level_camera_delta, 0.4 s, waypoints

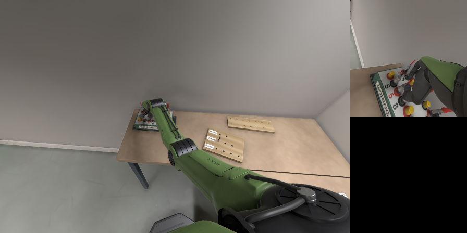R -170 635 579, -7 99 14, -51 -16 84, 8, tips 17 30 107, 19 62 108, 7 43 69, -10 41 61. Base. Head -17 49. Camera 755, 0 75 66, 100 0 0

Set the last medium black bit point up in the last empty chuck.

R500496500500500500499t500500500i499501500m500500505r500499505 B500500500 E501500
